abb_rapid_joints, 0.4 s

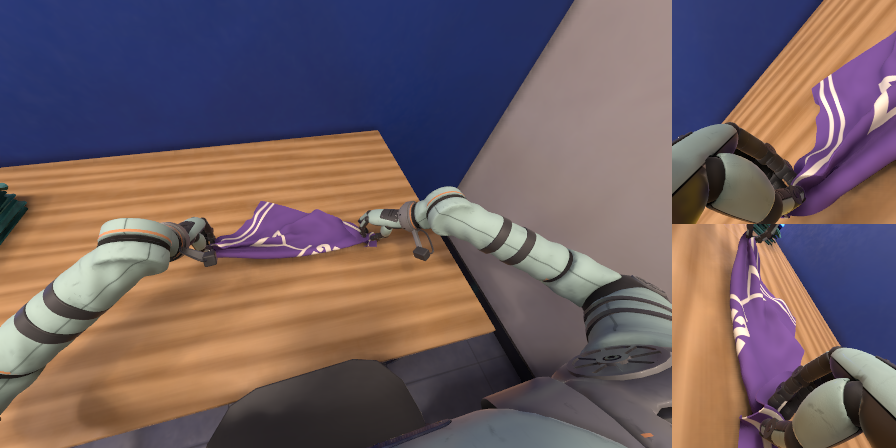R joints 20 61 -23 123 77 -58 15, 438 -205 854, 12 13 -98, 68 71 17, 9, tips 13 30 104, 18 51 105, 3 52 105. L joints 38 46 -34 126 61 -107 87, 474 163 883, 5 -1 -100, -99 11 -5, 0, tips 15 -37 103, 17 -49 105, 3 -49 105. Torso joints 224. Base. Head -15 45. Camera 147 -22 1339, 57 -18 -80, -26 -97 4
T_ROB_R: MoveAbsJ [19.9,61.4,-22.7,123.3,77.4,-58.3,14.6], vmax, fine, tool0;
T_ROB_R: g_MoveTo 9.3;
T_ROB_R: Set_thumb [12.9,29.6,103.6];
T_ROB_R: Set_index [17.9,51.1,105.1];
T_ROB_R: Set_middle [3.1,51.9,104.7];
T_ROB_L: MoveAbsJ [38.5,45.8,-33.9,126.3,61.3,-107.3,86.7], vmax, fine, tool0;
T_ROB_L: g_MoveTo 0.0;
T_ROB_L: Set_thumb [15.0,-36.6,102.6];
T_ROB_L: Set_index [17.4,-49.1,104.8];
T_ROB_L: Set_middle [3.4,-48.8,104.8];
Set_torso [224.1];
Set_base [0.0,0.0,0.0];
Set_head [-15.0,45.0];

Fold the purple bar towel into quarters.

T_ROB_R: MoveAbsJ [20.5,61.3,-22.9,123.1,77.6,-58.5,14.9], vmax, fine, tool0;
T_ROB_R: g_MoveTo 24.7;
T_ROB_R: Set_thumb [13.0,21.8,104.5];
T_ROB_R: Set_index [17.8,56.2,105.5];
T_ROB_R: Set_middle [3.1,56.2,105.3];
T_ROB_L: Set_thumb [15.5,-51.0,96.2];
T_ROB_L: Set_index [17.0,-37.7,100.3];
T_ROB_L: Set_middle [3.4,-43.3,101.7];
Set_base [0.0,0.1,0.0];
Set_head [-14.9,45.0];
